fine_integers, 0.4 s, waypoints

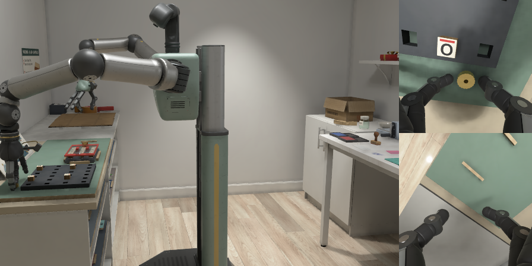R 467 -393 188, -1 0 -100, 73 69 -1, 48, tips 0 -33 145, 23 103 129, 0 32 146, -23 103 129. L 628 370 33, -1 1 -100, -9 100 1, 35, tips 0 28 145, 23 -103 129, 0 -25 146, -23 -101 130. Base. Camera 216 1772 454, -15 -97 -19, -99 16 0
46748,-39302,18843,-12393,-28829,100,4768,0,-3339,14461,2303,10260,12919,0,3199,14611,-2303,10289,12876,62818,36977,3288,1431,-31304,-121,3528,0,2778,14541,2303,-10294,12869,0,-2520,14648,-2303,-10138,13035,0,0,0

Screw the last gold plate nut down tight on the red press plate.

46758,-39289,18844,-12393,-28830,105,4842,0,-3401,14443,2303,10252,12927,0,3268,14607,-2303,10334,12832,62826,36981,3222,1433,-31301,-128,2367,0,2108,14481,2303,-10304,12859,0,-1946,14651,-2303,-10249,12888,6,-9,-5
